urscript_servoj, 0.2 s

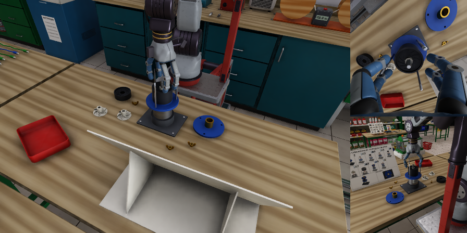R joints -10 -1 125 0 57 -50, 670 59 190, 0 -1 -100, 50 87 0, 78, tips 18 -47 147, 18 47 147, -18 47 147, -18 -47 147. Torso joints 329. Base. Camera 1255 375 611, -68 -31 -66, -43 90 3
servoj([-0.1659, -0.0228, 2.1747, -0.0082, 0.9884, -0.8789])
rq_move(98)
set_thumb([0.018, -0.047, 0.147])
set_index([0.018, 0.047, 0.147])
set_middle([-0.018, 0.047, 0.147])
set_ring([-0.018, -0.047, 0.147])
set_torso([0.329])
set_base([0.000, 0.000, 0.0000])

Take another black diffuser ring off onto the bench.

servoj([-0.1635, 0.0070, 2.2176, -0.0041, 0.9123, -0.8849])
rq_move(114)
set_thumb([0.018, -0.042, 0.147])
set_index([0.018, 0.042, 0.147])
set_middle([-0.018, 0.042, 0.147])
set_ring([-0.018, -0.042, 0.147])
set_base([0.000, 0.000, 0.0004])
